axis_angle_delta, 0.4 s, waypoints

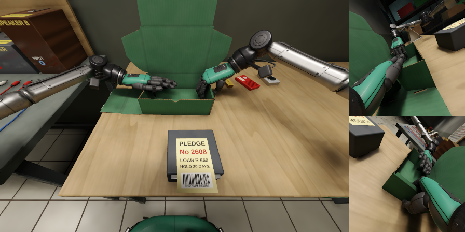R 596 -130 25, 3 7 -100, 0 100 7, 7, tips 14 37 123, 21 58 125, 4 59 125, -12 59 121, -28 61 109. L 593 81 12, -15 -46 -88, -11 89 -44, 27, tips 48 -106 74, 27 -143 97, 4 -153 102, -18 -145 98, -40 -122 87. Base. Head 0 30. Camera 234 -1 332, 65 0 -76, 0 -100 0

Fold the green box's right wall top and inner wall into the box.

right position: 0.0 0.2 0.2; rotation: 0.73 0.62 -0.30 2.8; gripper: 0.0; thumb: 0.7 4.1 -2.4; index: -0.2 -2.2 -1.0; middle: 0.1 -1.1 -0.5; ring: 0.0 -0.5 -0.2; little: 0.0 -0.2 0.0
left position: -0.3 0.2 -2.1; rotation: -0.20 0.98 0.03 2.8; gripper: 2.8; thumb: 0.2 0.1 0.0; index: 0.0 0.0 0.0; middle: 0.0 0.0 0.0; ring: 0.0 0.0 0.0; little: 0.0 -0.2 -0.2
base: 0.0 0.0 0.0
